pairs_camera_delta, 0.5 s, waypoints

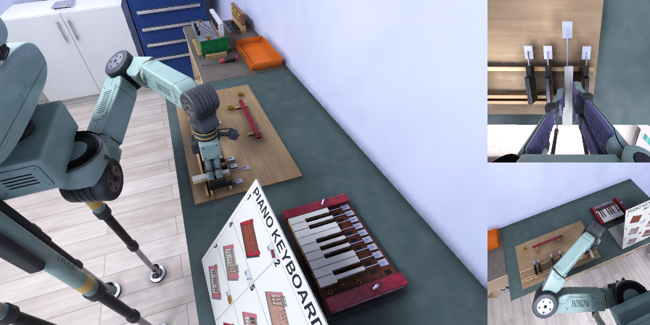R -90 26 768, 5 68 73, 28 69 -66, 13. Base. Camera 641, -4 -68 -73

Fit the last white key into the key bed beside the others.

position x=+74 y=-34 z=-40 rotation rx=+0.0 ry=+0.0 rz=+0.0 grip=-13 | base forward=+0 left=+0 turn_left=+0.0
